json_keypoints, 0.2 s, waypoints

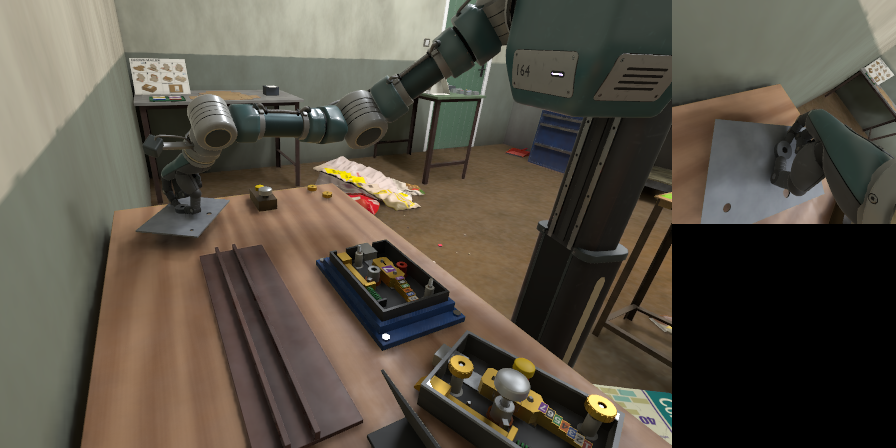R 687 -191 35, 0 0 -100, 70 -72 0, 12, tips 18 28 107, 17 65 108, 6 44 63, -10 41 57, -22 41 52. Base. Camera 508 532 361, -17 -88 -45, -98 17 4
{"arm": {"points": [686.8, -191.7, 155.1, 676.0, -179.9, 35.1, 698.3, -202.8, 35.1], "thumb": [18.0, 27.6, 106.8], "index": [17.4, 64.5, 108.1], "middle": [6.4, 44.5, 63.0], "ring": [-9.9, 41.4, 57.0], "little": [-22.0, 41.4, 51.7]}, "base": [0.0, 0.0, 0.000]}

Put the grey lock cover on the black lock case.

{"arm": {"points": [686.8, -192.1, 162.2, 679.8, -184.3, 42.2, 693.8, -198.7, 42.2], "thumb": [18.0, 38.7, 101.3], "index": [19.7, 51.4, 101.4], "middle": [6.3, 44.7, 62.6], "ring": [-9.9, 42.4, 56.0], "little": [-22.0, 42.4, 50.7]}, "base": [0.0, 0.1, 0.000]}
